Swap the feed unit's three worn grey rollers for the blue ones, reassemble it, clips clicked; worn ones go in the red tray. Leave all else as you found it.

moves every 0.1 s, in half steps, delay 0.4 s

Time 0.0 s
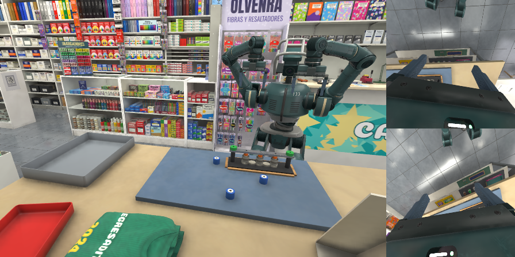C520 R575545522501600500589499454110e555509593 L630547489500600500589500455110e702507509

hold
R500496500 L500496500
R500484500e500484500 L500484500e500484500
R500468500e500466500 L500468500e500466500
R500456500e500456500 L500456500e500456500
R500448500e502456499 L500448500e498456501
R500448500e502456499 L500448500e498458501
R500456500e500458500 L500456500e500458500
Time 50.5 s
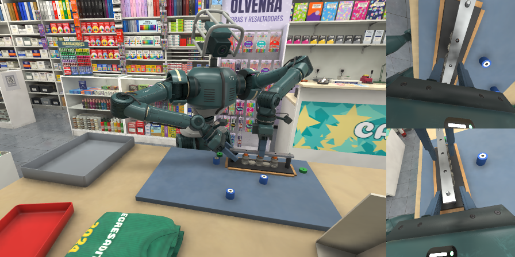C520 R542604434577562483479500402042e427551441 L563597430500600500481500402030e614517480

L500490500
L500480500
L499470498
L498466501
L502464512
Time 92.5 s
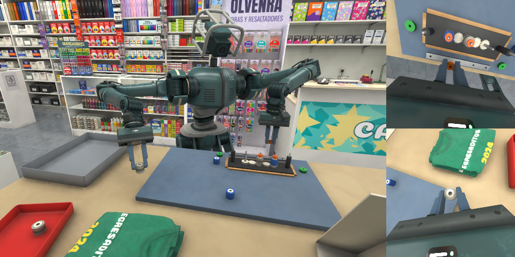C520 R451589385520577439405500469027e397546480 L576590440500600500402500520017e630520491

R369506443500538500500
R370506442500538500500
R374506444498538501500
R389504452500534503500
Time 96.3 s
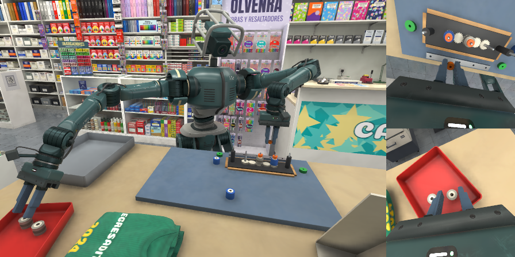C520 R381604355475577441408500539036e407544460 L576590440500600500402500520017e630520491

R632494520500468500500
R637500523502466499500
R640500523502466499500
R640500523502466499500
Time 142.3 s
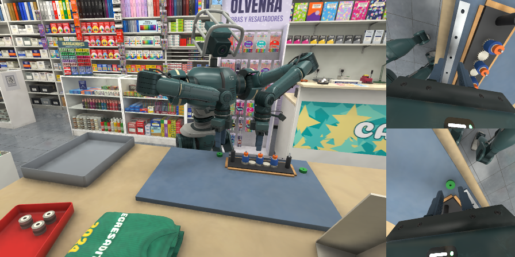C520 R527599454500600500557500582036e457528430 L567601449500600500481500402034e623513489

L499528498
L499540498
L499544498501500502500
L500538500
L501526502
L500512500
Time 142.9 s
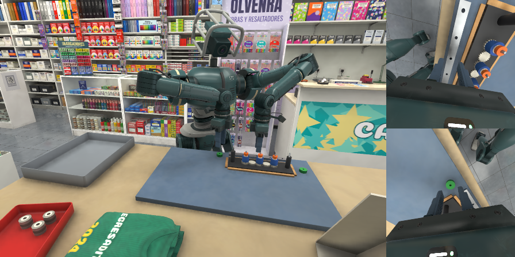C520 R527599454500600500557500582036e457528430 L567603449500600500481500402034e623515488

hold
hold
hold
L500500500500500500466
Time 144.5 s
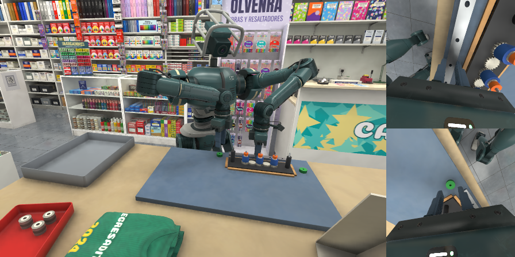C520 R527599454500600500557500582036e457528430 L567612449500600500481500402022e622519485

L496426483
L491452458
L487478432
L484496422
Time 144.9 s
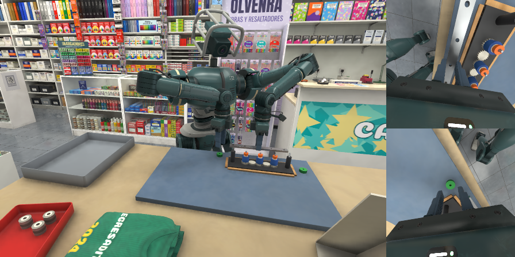C520 R527599454500600500557500582036e457528430 L567598449500600500481500402022e624513489

L486504428
L491516452
L496522477e483508486
L499516493e490500495
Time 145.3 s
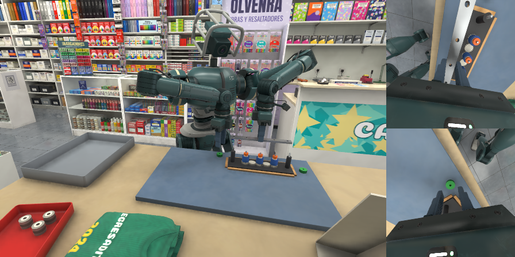C520 R527599454500600500557500582036e457528430 L565587441500600501481501402022e620511488

Le497498500
L500500500499500498500
hold
hold
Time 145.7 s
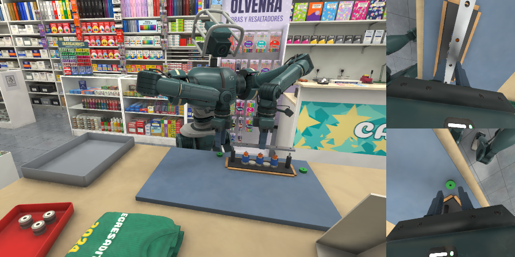C520 R527599454500600500557500582036e457528430 L563590430500600501481501402022e614514482

L500498500
hold
hold
hold
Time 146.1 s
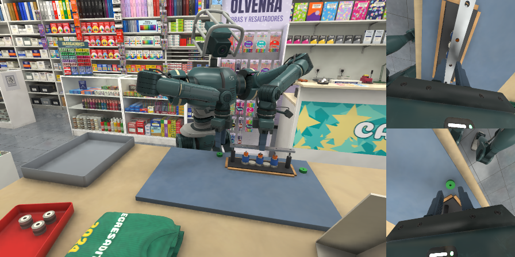C520 R527599454500600500557500582036e457529430 L563591430500600500481500402022e614514482

L500506500
L499512498
L499514498
L500512500
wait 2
L500500500
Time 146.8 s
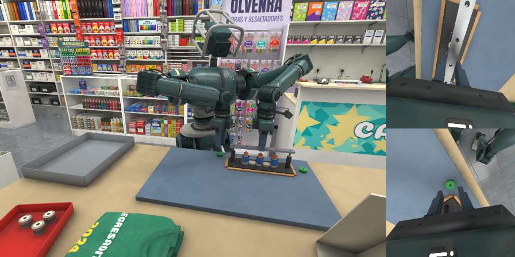C520 R527599454500600500557500582036e457529430 L563592429500600500481500402022e613515481

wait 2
L500506500
L500512500
L500514500
L500510500
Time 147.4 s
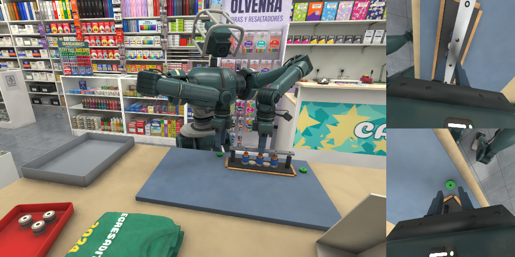C520 R527599454500600500557500582036e457529430 L563594429500600500481500402022e613515481

L500506500
hold
hold
L500502500500502500514
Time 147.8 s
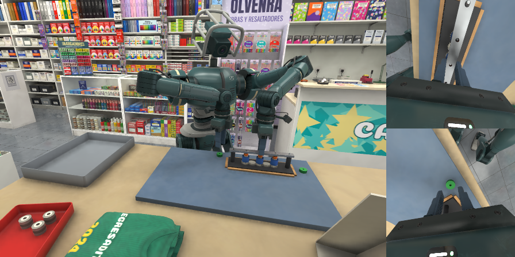C520 R527599454500600500557500582036e457529430 L563596429500600500481500402022e613516480

hold
hold
hold
L500494500
L500480500
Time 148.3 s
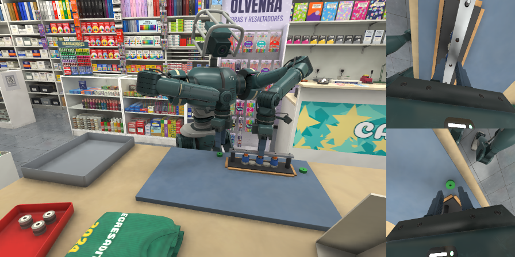C520 R527599454500600500557500582036e457529430 L563597429500600500480500402030e614517480

L506470498500496500500
L516468497500490500500
L535474494500476500500
L561486488500460500500
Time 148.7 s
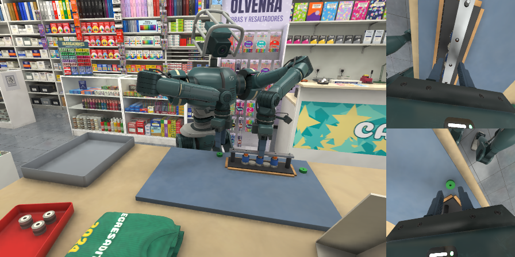C520 R527599454500600500557500582036e457529430 L563597429500600500480500402036e614517480

L584498484500446500500
L597502481500436500500
L601500480500434500500
L599500481502436499500
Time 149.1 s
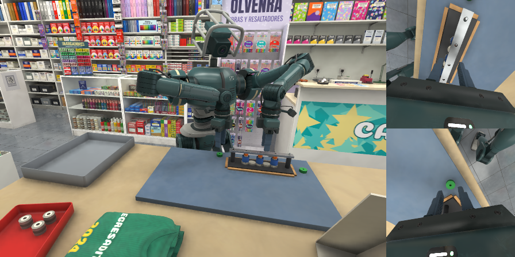C520 R527599454500600500557500582036e457529430 L567590429500600500489500401036e616514483

L588502483502442499500
L572504486499452498500
L552516490499466498500
L529534494500482500500
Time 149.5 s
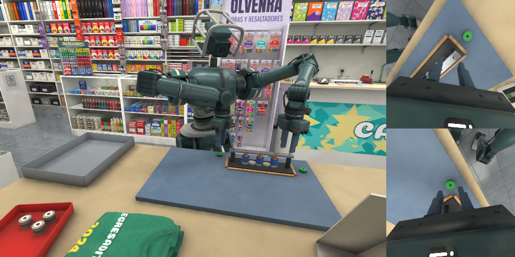C520 R527599454500600500557500582036e457529430 L587590425499600500533500406036e623514488

L512540498500492500500
L503534500
L500522500
hold
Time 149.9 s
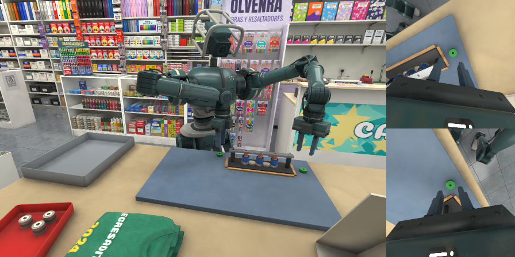C520 R527599454500600500557500582036e457529430 L604592422500600500566500425036e627516490

hold
hold
hold
hold
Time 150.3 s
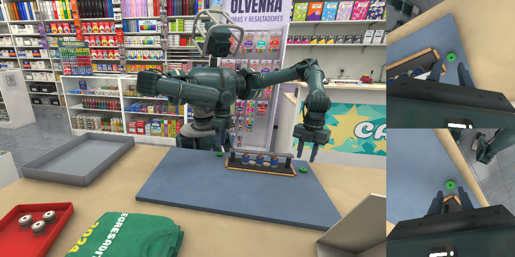C520 R527599454500600500557500582036e457529430 L604599421500600500568500426036e628519489

R500516500 L499516498
R500532500 L500532497
R499546498 L502546496
R500548500 L502550496
R500540500 L500542497
R500528500 L500528500
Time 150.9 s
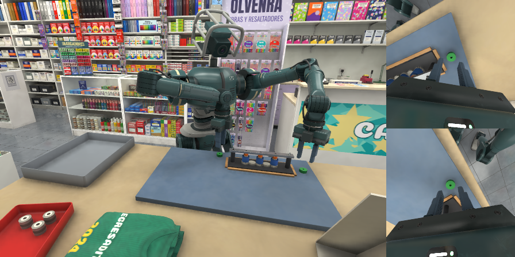C520 R527600454500600500557500582036e457529430 L604599421500600500567500426036e628520489

R500516500 L500514500
hold
hold
hold
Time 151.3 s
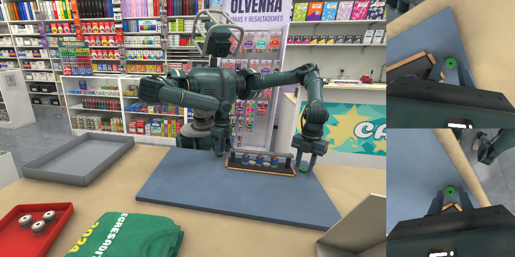C520 R527610454500600500557500582036e458535429 L604610421500600500567500426036e627525486

R500498500500500500493 L500500500500500500493
hold
R500500500500500500493 L500500500500500500493
hold
R500500500500500500493 L500500500500500500493
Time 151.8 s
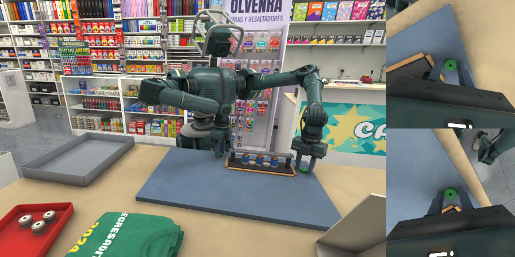C520 R527612454500600500557500582036e459536429 L604611420500600500567500426036e627526486

hold
hold
hold
hold
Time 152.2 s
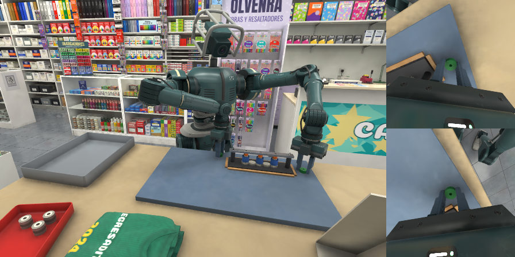C520 R527612454500600500557500582025e459536429 L604611420500600500567500426026e627526486

hold
R500480500 L500480500
R500458500e497470505 L500458500
R500434500 L500432500
R500420500 L498420501
R502422496 L493420501
R507434486 L481430503
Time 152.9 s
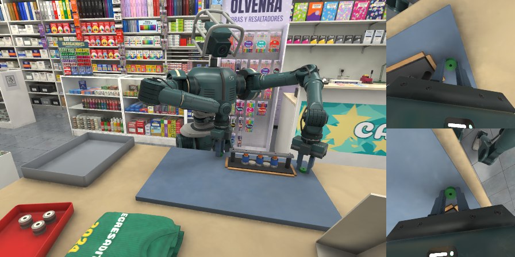C520 R527610454500600500557500582024e458535429 L604610420500600500567500426026e627525486

R517456470 L464456507
R526476457 L449478511
R531492447 L443494514e479480494
R533500446 L449502511
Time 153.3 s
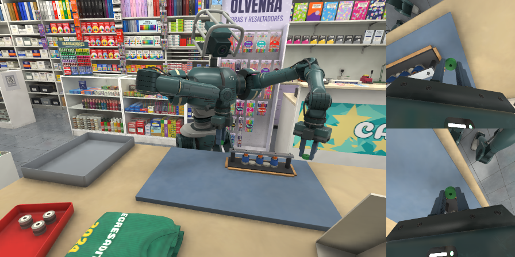C520 R527595453501600500557500582024e456526431 L604594421500600500567500426026e627518490

R531502450e526500497 L467512507
R526504457 L485516504
R518512472 L494514502
R507518486
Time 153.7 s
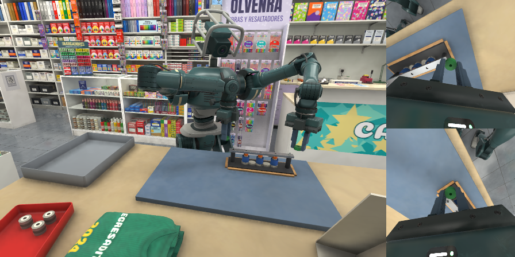C520 R532588445500600500557500582024e458525431 L594588423500600500567500426026e624513490

R500512497
R500504500
hold
hold
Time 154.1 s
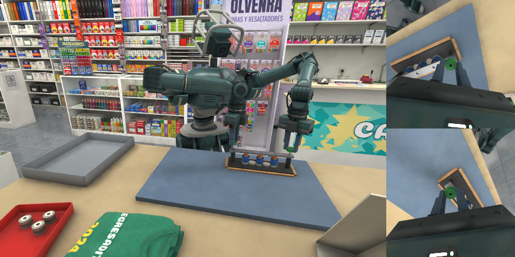C520 R538590436500600500557500582024e463526430 L589590424500600500567500426026e623513488

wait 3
R498502501 L502504499
R500506503 L502508496
R500510503 L502510496
R501512502 L502510499
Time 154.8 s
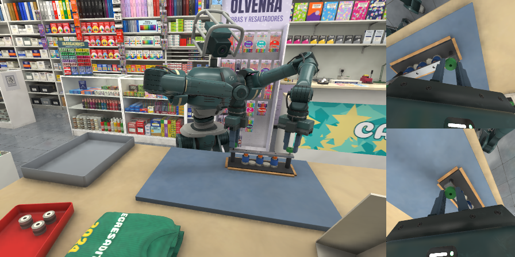C520 R538591435500600500557500582024e463526430 L589590424500600500567500426026e623513488

R500512500 L500510500
R500510500 L500510500
L500508500
hold
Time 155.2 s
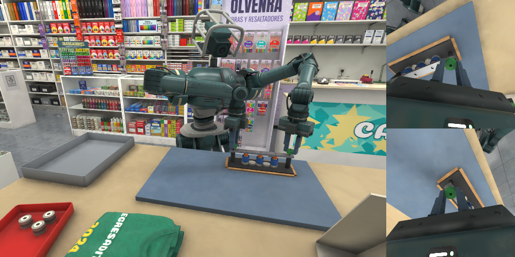C520 R538593436500600500557500582024e463527430 L590592423500600500567500426026e622514488

hold
R500504500500546500500 L502504499500546500500
R500504500500594500500e504490502 L500504500500594500500
R500504500500612500500 L500504500500612500500
R500502500500614500500 L500504500500614500500
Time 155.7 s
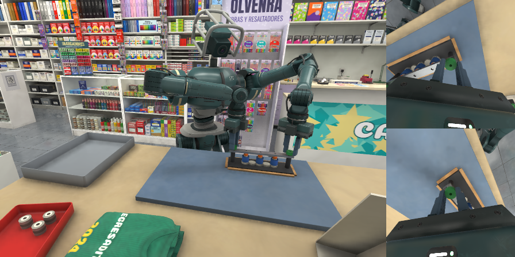C520 R538594436500600500557500582024e463528430 L589593424500600500567500426026e623514487

R500502500500614500500e504482505 L500504500500614500500
R500504500499614498500 L500504500500614500500
R500504500499614498500 L500504500501614502500
R500504500499614498500 L500504500501616502500e507514499
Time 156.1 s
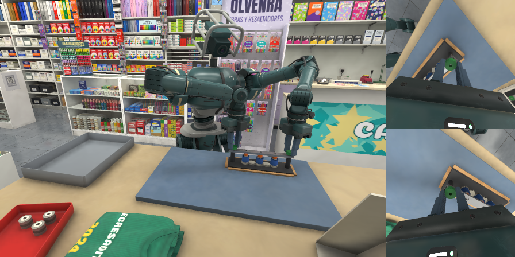C520 R538594436500600500591500541024e464526430 L590593424500600500520500402026e624517487

R500504500499614498500 L500504500500616500500
R500504500499612498500e502482506 L500504500500614500500
R500504500499612498500 L500504500501614502500
R500504500499614498500 L500504500501614502500
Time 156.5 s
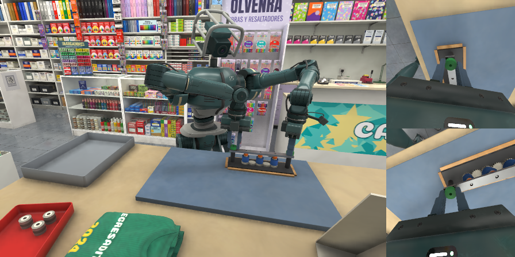C520 R538594436500600500591500458024e465523431 L590593424500600500440500420026e627521487

R500504500499614498500e505482506 L500504500501614502500
R500504500499614498500 L499504498501616502500
R500504500499612498500 L499504498501616502500e502508499
R500504500497612500500 L499504498501614502500
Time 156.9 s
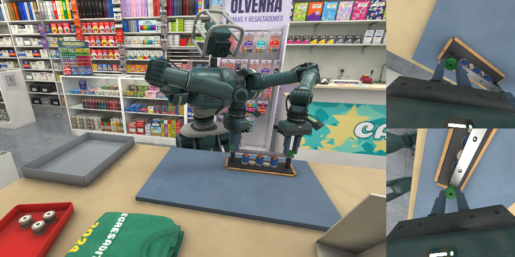C520 R538594436499600500529501404024e466520432 L590593424500600500400500492026e628524487

R500504500497614500500e511476509 L499504498501614502500
R500504500500614500500 L499504498501614502500
R500504500500612500500 L499504498501614502500
R500504500500612500500e513474512 L499504498501614502500
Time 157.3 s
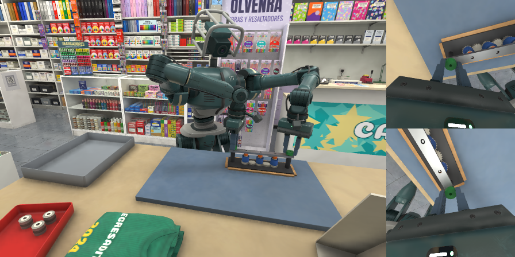C520 R538594436500600501447501415024e466516433 L590593424500600500428500570026e629527487

R500504500500614500500 L499504498501614502500
R498504501500614500500 L499504498501614502500
R498504501500612500500 L499504498501616502500e500502500
R498504501500612500500 L499504498501616502500
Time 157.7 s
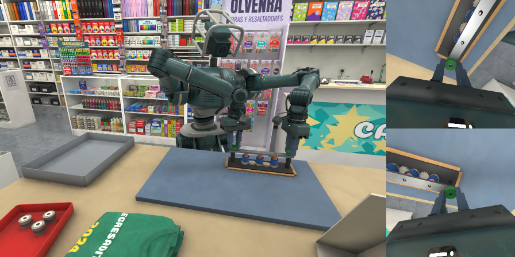C520 R538594436500600500401500483024e468511435 L590593424500600500504500600026e630530487

R498504501500614500500 L499504498500614500500
R498504501498606501500 L499504498500606500500
R498504501498566501500 L499504498500568500500
R498504501500524500500 L499502498500526500500
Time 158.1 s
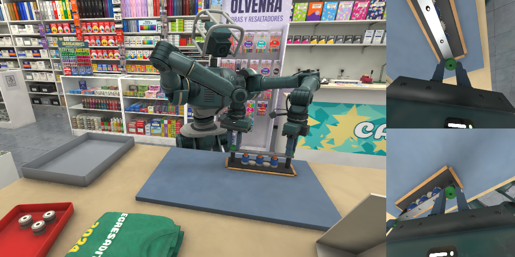C520 R538594436500600500422500562024e470506438 L590593424500600500578500563026e630531487

hold
hold
R498504501500498500511 L499504498500500500510
L499504498500500500509
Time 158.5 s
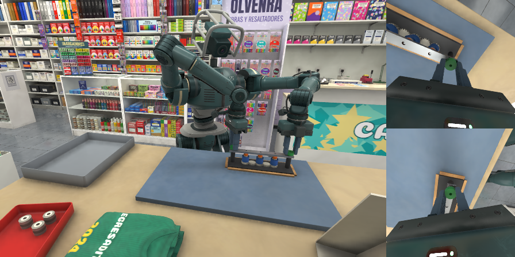C520 R538594436500600500481500598024e473501441 L590593424500600500600500498026e630533487

L500502500
hold
R500498500500492500500 L500498500500492500500
R502498499500454500500 L500498500500454500500
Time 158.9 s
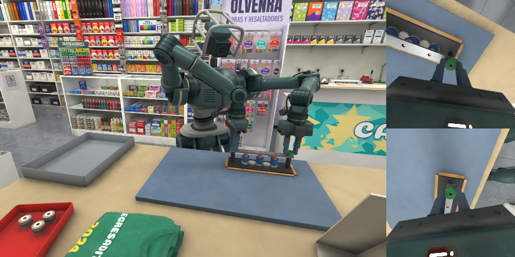C520 R538594436500600500483499599031e473501441 L590594424500600500600500496030e630533487

R502498499500412500500e490516488 L500498500500412500500
R500498500500390500500 L500498500500392500500
R500498500500386500500 L500498500500386500500
R499500498500386500500 L500500500500386500500e497488500
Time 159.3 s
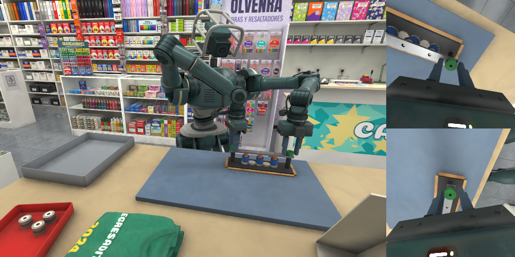C520 R538594436500600500480500598035e473501441 L590594423500600500600500498035e630533487

R500500497500388500500 L500500500500388500500
R502500499500388500500 L500500500499388498500
R503500500500388500500 L500500500499388498500
R500500500500388500500 L500500500500386500500
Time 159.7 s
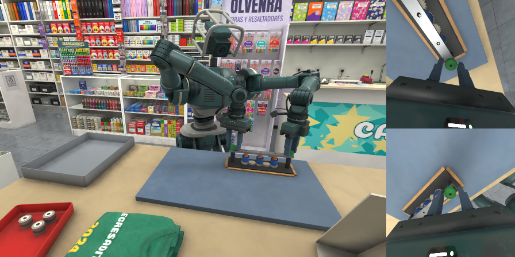C520 R538594436500600500419500559035e470506438 L590593424500600500575500566035e630532487

R500502500500388500500e495518494 L500500500500386500500e496486501
R500502500501386502500 L500500500500386500500
R501500502500386500500 L500500500500388500500
R500500500500388500500 L501500502500388500500
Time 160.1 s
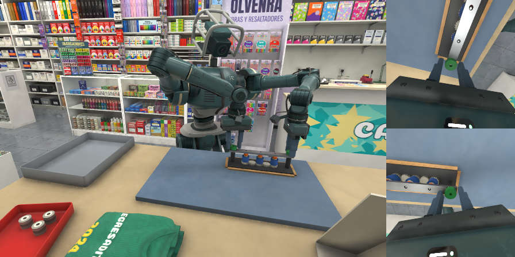C520 R538594436500600500402500479035e468512435 L590593423500600500501500600035e630529487

R500500500500388500500e498516494 L500500500499388498500
R500500500500388500500 L500500500499386498500
R500500500500386500500 L500500500500386500500e493480501
R500500500501386502500 L500500500500388500500
